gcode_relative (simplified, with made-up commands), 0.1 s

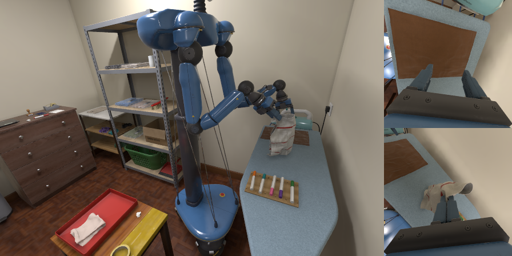R 463 -53 1137, 68 25 -69, 70 -50 50, 6. L 495 287 1017, 31 0 -95, 95 0 31, 71. Base. Camera 515 -954 1476, -48 77 -41, 86 50 -8

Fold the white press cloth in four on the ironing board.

T1 G91 G1 X-3.2 Y1.4 Z4.5 A-2.3 B-1.9 C0.9 S2.4
